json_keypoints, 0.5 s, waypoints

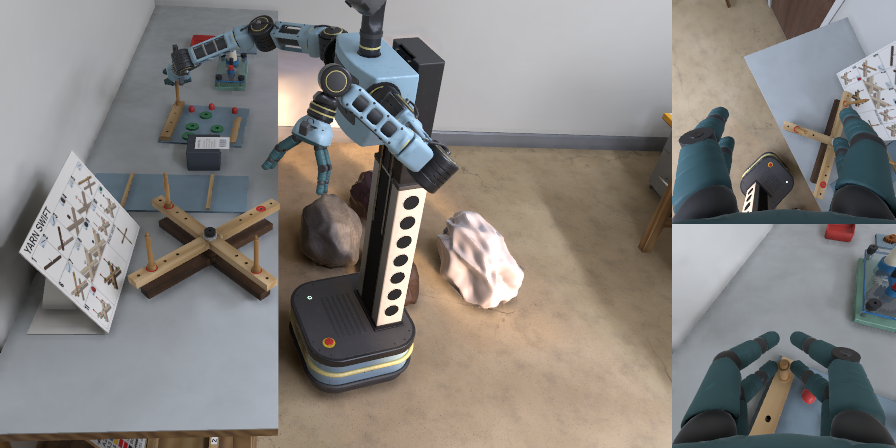R 526 -703 132, 6 -76 -64, -100 -7 0, 10, tips 19 -12 131, 19 14 131, -19 15 131, -19 -15 131. L 402 470 436, 42 24 -88, 73 -67 16, 112, tips 19 66 131, 19 -66 131, -19 -66 131, -19 66 131. Base. Camera 744 1555 1196, -30 -73 -61, -94 32 7
{"right": {"points": [519.5, -611.3, 209.3, 541.3, -701.7, 132.1, 511.1, -703.8, 132.0], "thumb": [18.7, -12.2, 131.5], "index": [18.6, 14.3, 131.0], "middle": [-18.6, 14.8, 131.0], "ring": [-18.6, -14.5, 131.1]}, "left": {"points": [352.0, 440.6, 541.1, 449.9, 425.8, 446.7, 354.0, 513.4, 425.3], "thumb": [18.6, 66.1, 131.0], "index": [18.6, -66.1, 131.1], "middle": [-18.6, -66.1, 131.1], "ring": [-18.6, 66.1, 131.0]}, "base": [0.0, 0.0, 0.000]}

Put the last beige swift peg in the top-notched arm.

{"right": {"points": [519.4, -611.4, 209.5, 536.1, -702.2, 132.2, 516.1, -703.6, 132.1], "thumb": [18.8, -4.5, 131.5], "index": [18.6, 4.6, 131.1], "middle": [-18.6, 12.6, 131.0], "ring": [-18.6, -12.3, 131.1]}, "left": {"points": [352.3, 439.8, 542.0, 449.5, 424.9, 446.8, 353.4, 512.5, 426.1]}, "base": [-0.3, -0.5, -0.001]}
